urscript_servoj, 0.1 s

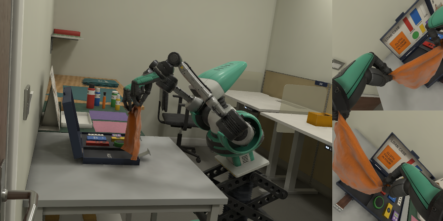R joints 145 8 -87 75 83 -80 57, 624 95 218, 9 3 -100, 97 21 9, 0, tips 15 36 125, 25 48 125, 7 49 126, -10 43 56, -22 41 51. L joints 140 55 -72 82 88 -90 16, 629 289 282, 9 -2 -100, -97 22 -9, 0, tips 14 -39 125, 24 -47 125, 5 -47 125, -10 -43 56, -22 -42 51. Torso joints 57. Base. Camera 917 1695 541, -27 -94 -19, -96 25 12
servoj([2.5266, 0.1475, -1.5269, 1.3025, 1.4441, -1.3965, 0.9954]) # right
rq_move(255) # right
set_thumb([0.015, 0.036, 0.125]) # right
set_index([0.025, 0.048, 0.125]) # right
set_middle([0.007, 0.049, 0.126]) # right
set_ring([-0.010, 0.043, 0.056]) # right
set_little([-0.022, 0.041, 0.051]) # right
servoj([2.4358, 0.9640, -1.2488, 1.4396, 1.5335, -1.5685, 0.2814]) # left
rq_move(255) # left
set_thumb([0.014, -0.039, 0.125]) # left
set_index([0.024, -0.047, 0.125]) # left
set_middle([0.005, -0.047, 0.125]) # left
set_ring([-0.010, -0.043, 0.056]) # left
set_little([-0.022, -0.042, 0.051]) # left
set_torso([0.057])
set_base([0.000, 0.000, 0.0000])

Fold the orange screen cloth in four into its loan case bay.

servoj([2.4925, 0.1468, -1.5991, 1.3071, 1.3851, -1.2912, 1.0228]) # right
set_thumb([0.017, 0.052, 0.121]) # right
set_index([0.021, 0.042, 0.122]) # right
set_middle([0.006, 0.042, 0.123]) # right
set_little([-0.021, 0.041, 0.051]) # right
servoj([2.3619, 0.9694, -1.2654, 1.4328, 1.4957, -1.4440, 0.2611]) # left
set_thumb([0.017, -0.053, 0.120]) # left
set_index([0.022, -0.042, 0.122]) # left
set_middle([0.005, -0.041, 0.122]) # left
set_ring([-0.011, -0.043, 0.056]) # left
set_little([-0.021, -0.042, 0.051]) # left
set_base([0.000, 0.000, -0.0001])
